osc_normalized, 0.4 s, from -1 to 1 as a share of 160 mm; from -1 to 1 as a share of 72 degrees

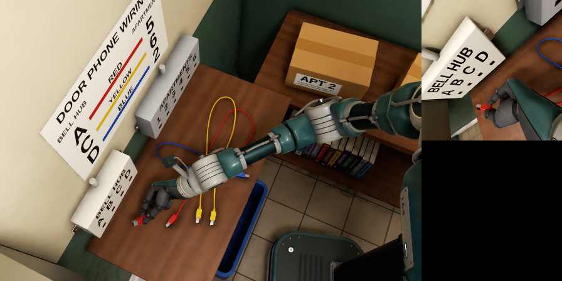R 624 -21 82, 46 82 -34, 55 -57 -61, 1, tips 16 34 124, 17 55 125, 6 45 63, -10 43 56, -22 42 51. Base. Camera 413 198 1112, 6 -40 -91, -99 -13 -1

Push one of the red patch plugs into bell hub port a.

[0.063, 0.093, 0.041, 0.227, 0.103, -0.155, 1.00, -0.007, -0.001, 0.001, 0.000, 0.000, 0.000, 0.000, 0.000, 0.000, 0.000, 0.000, 0.000, 0.000, 0.000, 0.000, 0.000, 0.000, 0.000]
